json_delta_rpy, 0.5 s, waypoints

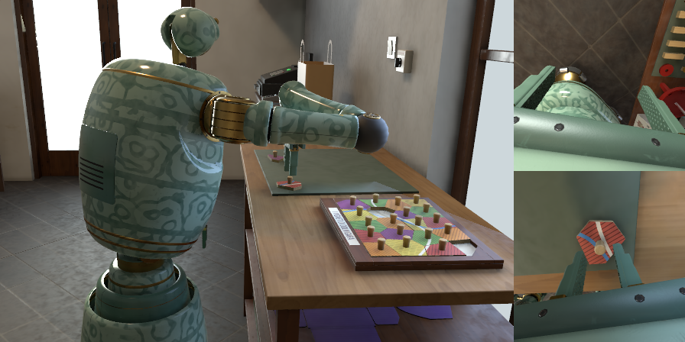R 393 -187 862, 0 0 -100, -51 -86 0, 36. L 348 255 491, -1 0 -100, 65 -76 0, 110. Base. Camera -627 -1061 1243, 68 68 -28, 71 -71 2

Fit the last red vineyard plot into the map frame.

{"right": {"position": {"x": -0.8, "y": -0.8, "z": -24.1}, "rotation": {"roll": 0.1, "pitch": 0.0, "yaw": 0.0}}, "left": {"position": {"x": -0.1, "y": 0.1, "z": 0.1}}}
